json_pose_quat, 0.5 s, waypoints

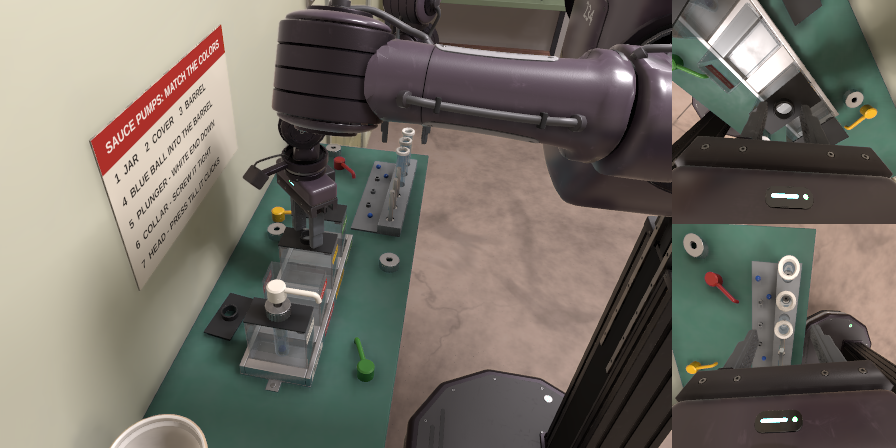R 345 -311 883, 2 -17 -98, -99 -13 0, 69. L 470 1 863, 0 0 -100, 70 -71 0, 43. Base. Camera 285 657 1434, 16 -76 -63, -98 -21 0
{"right": {"position": [0.345, -0.311, 0.883], "rotation": [0.058, 0.749, -0.657, 0.065], "gripper": 0.069}, "left": {"position": [0.470, 0.001, 0.863], "rotation": [0.001, -0.924, -0.381, -0.001], "gripper": 0.043}, "base": [0.000, 0.000, 0.000]}

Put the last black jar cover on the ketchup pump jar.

{"left": {"position": [0.482, 0.013, 0.914], "rotation": [-0.005, -0.870, -0.493, 0.006]}}
